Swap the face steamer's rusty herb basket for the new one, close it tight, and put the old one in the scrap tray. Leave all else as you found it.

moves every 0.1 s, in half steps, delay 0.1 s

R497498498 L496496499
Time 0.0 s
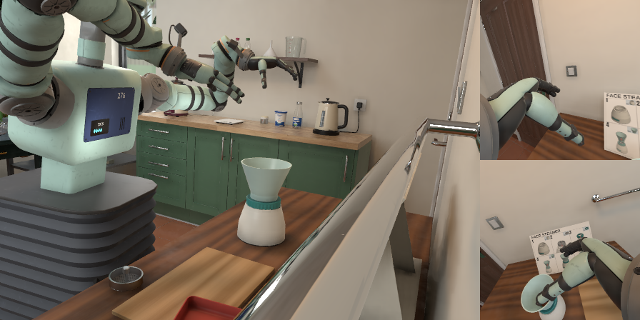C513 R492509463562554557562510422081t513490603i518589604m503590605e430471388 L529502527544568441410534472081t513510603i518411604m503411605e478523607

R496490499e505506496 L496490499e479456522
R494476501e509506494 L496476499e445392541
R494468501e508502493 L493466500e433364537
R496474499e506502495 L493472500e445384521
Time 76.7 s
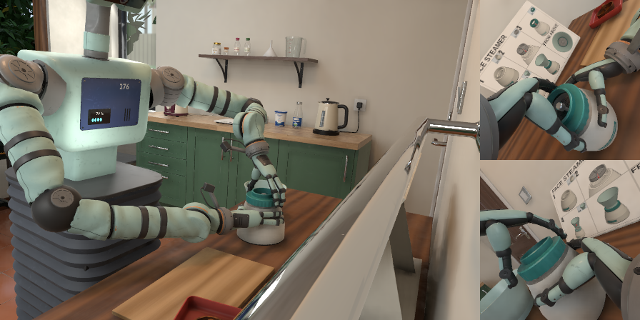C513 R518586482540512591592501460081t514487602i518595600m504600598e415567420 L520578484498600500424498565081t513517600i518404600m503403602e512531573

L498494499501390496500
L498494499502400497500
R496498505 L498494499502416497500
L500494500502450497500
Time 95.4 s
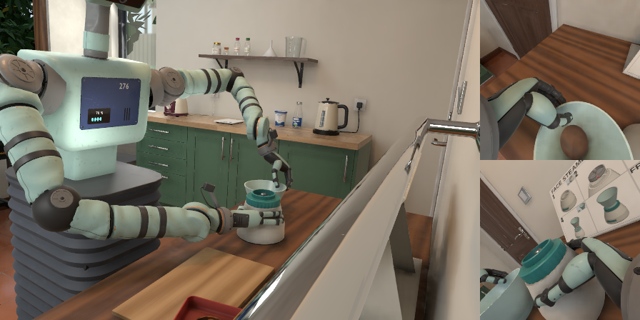C513 R518586482541512591591501459081t514487602i519594601m504599598e415567421 L537584531496577437418461458022t513477604i518444605m503443605e494505608

L496504499t500502501i500499501m500500501
Li500496501
Lm500497501
Lt500499500i500503500m500503500
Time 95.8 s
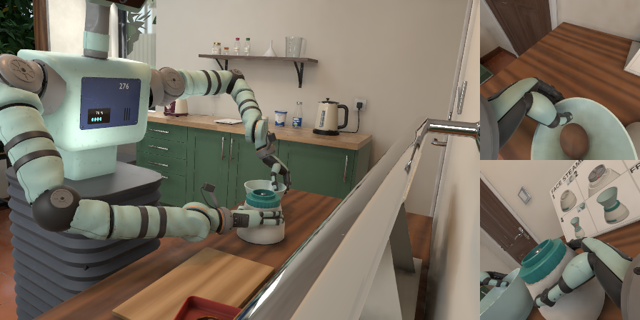C513 R518586482541512591591501459081t514487602i519594601m504599598e415567421 L537585531496577437418461458021t513477604i518444605m503443606e494506608

Lt500494500m500506500
Li500505500
Lt500495500i500505500m500506500
Lt500496500i500505500m500506499
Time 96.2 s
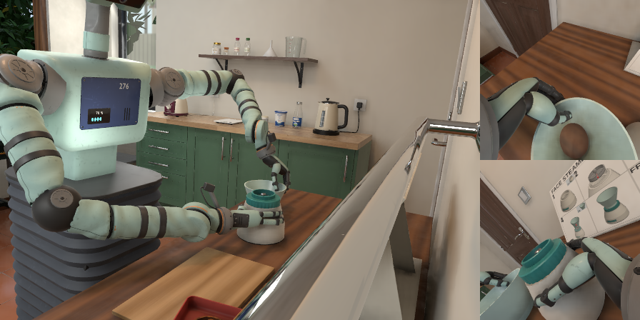C513 R518586482541512591591501459081t514487602i519594601m504599598e415567421 L537585531496577437418461458012t513473605i518448605m503448606e494506608

Lt500496500i500505500m500506499
Lt500496500i500505500m500506500
Lt500495500i500505500m500505500
L498494499t500495500i500505500
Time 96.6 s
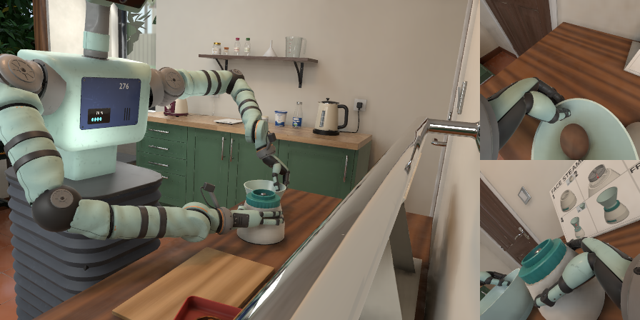C513 R518586482541512591591501459081t514487602i519594601m504599598e415567421 L537585531496577437418461458000t513468605i518454606m503455606e494506608

L498480499t500494498i500504499m500503499
Rt495536503i499478505 L498460499t502480490i499513493m501508495
L498432499t505468480i498520487m501512492
L498408499t506465477i497521486m501514491
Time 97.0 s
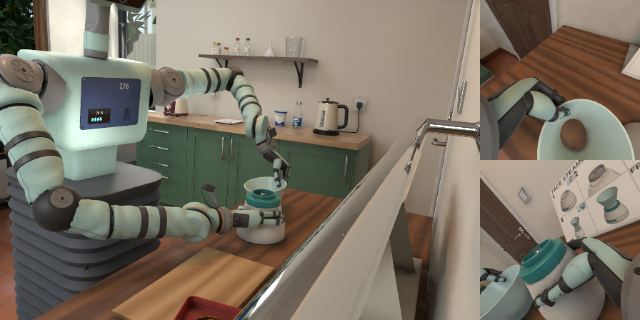C513 R518586482541512591591501459081t514487602i519594601m505599598e415567421 L537577531497577437418461457000t513466604i519459604m504456605e492500608

L498398499i496520488
L498398499
L496406492
L496418482499502502500i498521487
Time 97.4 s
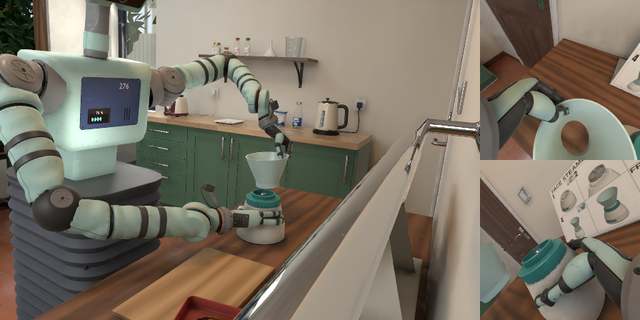C513 R518586482541512591591501459081t514487602i519594601m505599598e415567421 L537556530497577437418462457000t512465603i518458604m504456605e486488610

L497436463499508502500
L498454446500514500500
L497476430500518500500
L494492421500520500500
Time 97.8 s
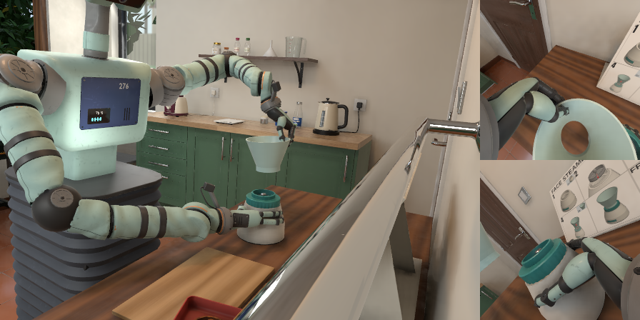C513 R518586482541512591591501459081t514487602i519594601m504599598e415567421 L536547522492577437415461463000t512465603i517458604m504456605e489490608

L494500414500522500500
L494504411498520499500e560552442
L495504409498520499500e554544433
L494502411498520499500
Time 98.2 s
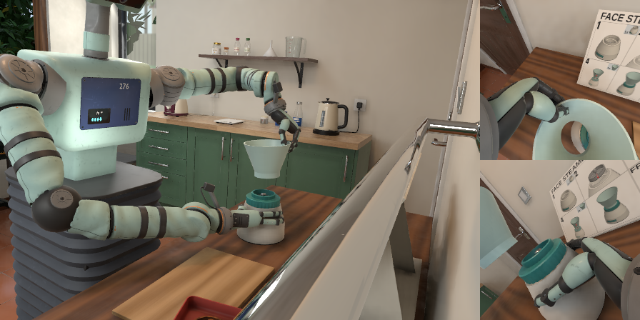C513 R518586482541512591591501459081t514487602i519594601m505599598e415568421 L535548500481578440410461479000t512465603i517458604m504456605e505504594

L495502426500518500500
L495502446500512500500
L496500465497508500500t507467479m500515491
L497498480497504500500
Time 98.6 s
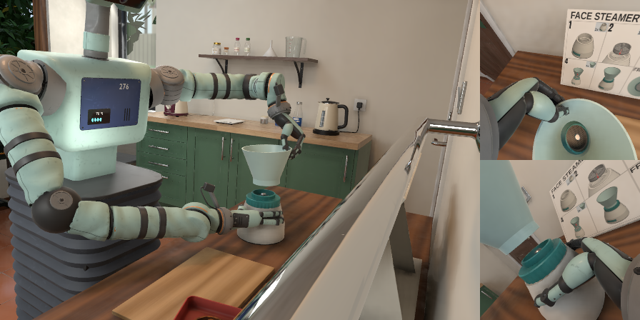C513 R518586482541512591591501459081t514487602i519594601m505599598e415568421 L534548487474577442409461488000t512465603i517458604m504456605e511509584

L497496490
L498498496
hold
Rt496536502i498479504
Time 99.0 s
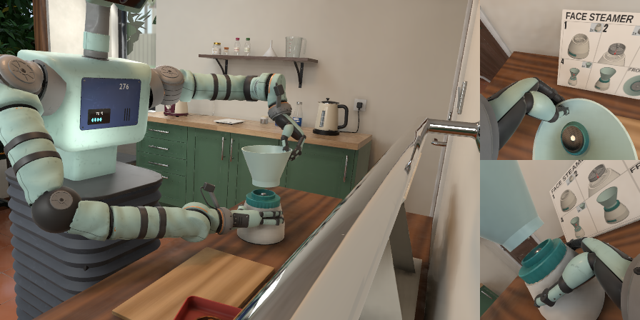C513 R518586482541512591591501459081t514487602i519594601m505599598e415568421 L534549486474577442409461489000t512465603i517458604m504456605e511510583

L498496499500502500500
hold
hold
L502504501501500506500
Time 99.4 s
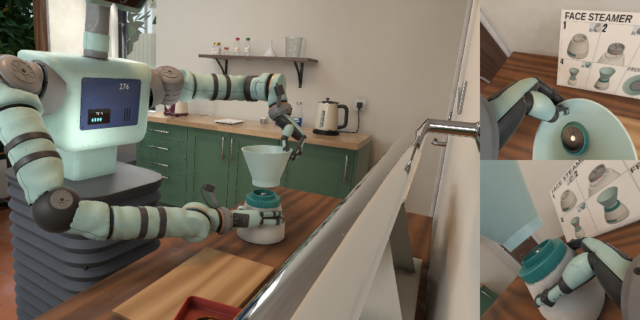C513 R518586482540512591591501459081t514487602i519594601m505599598e415568421 L534548486473577442409461490000t512465603i517458604m504456605e511510583

L505512504503500510500
L508514503503500512500
L508516503503500512500
L509518502503500512500
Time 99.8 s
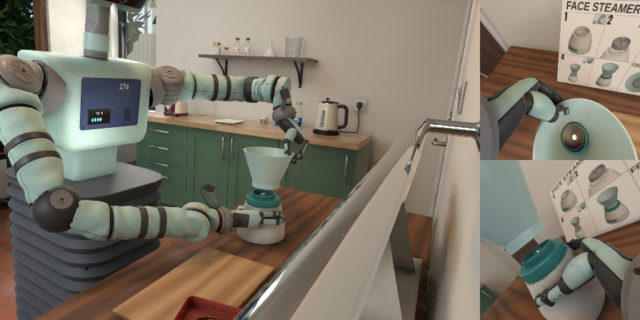C513 R518586482540512591591501459081t514487602i519594601m504599598e415567421 L535551487468576443412454489000t512465603i517458604m504456605e512511582

L507520500500500513500
L503518500
L500514500
L496508499
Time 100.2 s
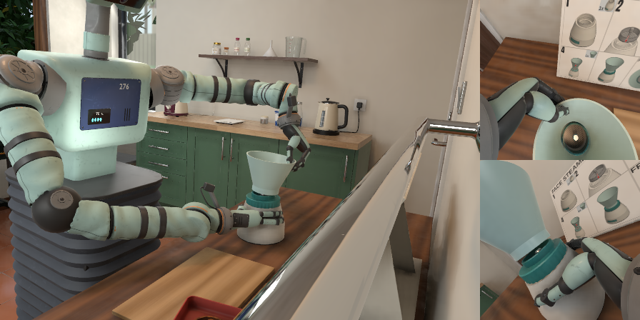C513 R518586482540512591591501459081t514487602i519594601m504599598e415567421 L537557487462574444415448489000t512465603i517458604m504456605e512514581

L493502500t508467479i498521488
L490496500500498497500
L488494499500500493500
L490496497502500491500
